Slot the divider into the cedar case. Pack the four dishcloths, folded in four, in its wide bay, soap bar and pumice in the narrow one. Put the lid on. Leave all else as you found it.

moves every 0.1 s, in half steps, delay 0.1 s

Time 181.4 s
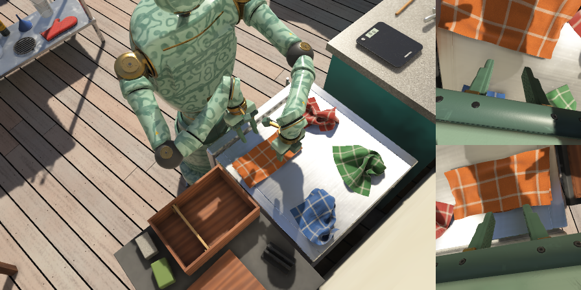C561 R501767405527591467422500437046e436732374 L532767386499600501577500564046e547720456

hold
R500498502 L502500502 B500499500
R504498504 L506500504 B500497500
R508500508 L508498508 B500495500
R510500510 L510498510 B500493500
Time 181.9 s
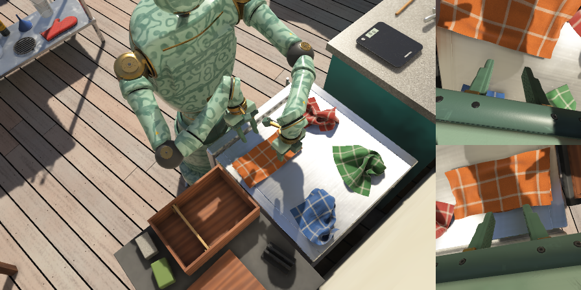C561 R501767405527591467422500437046e436732374 L533767386499600500577500564046e547720456

R512498512 L512500512 B500491500
R514498514 L514500514 B500490500
R516500516 L518498516 B500489500
R520498518 L520498518 B500487500
R522498520 L522498518 B500485500
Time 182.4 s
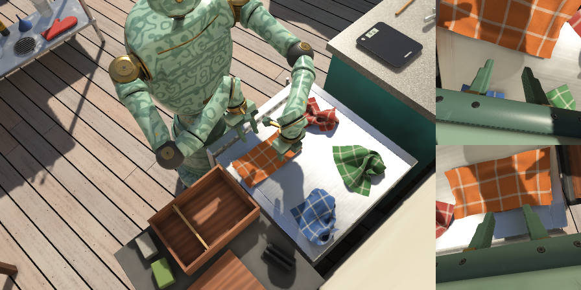C561 R502767405527591467422500437046e437731373 L533767387499600500577500564046e547721456

R522498520e526504517 L522498518 B500484500
R522500520 L524500520 B500484500
R524500522 L524500522 B500484500
R524498522 L524500522 B500484500
R524498522 L524498522 B500484500
